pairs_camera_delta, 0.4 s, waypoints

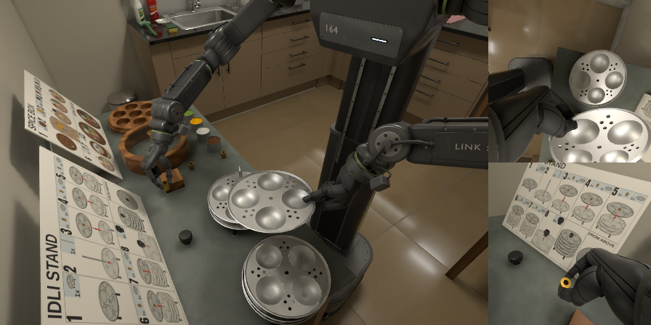R -226 60 770, 29 88 38, -75 46 -49, 7, tips 13 24 104, 14 49 106, 6 38 52, -9 35 47, -18 35 43. L 137 83 579, -92 25 31, -40 -67 -62, 0, tips 10 -34 104, 15 -44 103, 6 -45 103, -8 -32 49, -18 -35 43. Base. Camera 632, -2 -75 -67

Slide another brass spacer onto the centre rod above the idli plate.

R: position x=+34 y=-55 z=-1 rotation rx=-0.5 ry=-4.7 rz=-4.5 grip=-7 thumb thumb_x=+2 thumb_y=+13 thumb_z=-4 index index_x=+2 index_y=-13 index_z=-5 middle middle_x=+0 middle_y=+0 middle_z=+0 ring ring_x=+0 ring_y=+0 ring_z=+0 little little_x=+0 little_y=+0 little_z=+0 | L: position x=-49 y=-66 z=+59 rotation rx=+2.6 ry=-1.0 rz=+0.8 thumb thumb_x=+4 thumb_y=-30 thumb_z=-17 index index_x=+1 index_y=+11 index_z=-6 middle middle_x=-2 middle_y=+11 middle_z=-6 ring ring_x=+0 ring_y=+0 ring_z=+0 little little_x=+0 little_y=+0 little_z=+0 | base forward=+0 left=+0 turn_left=+0.0
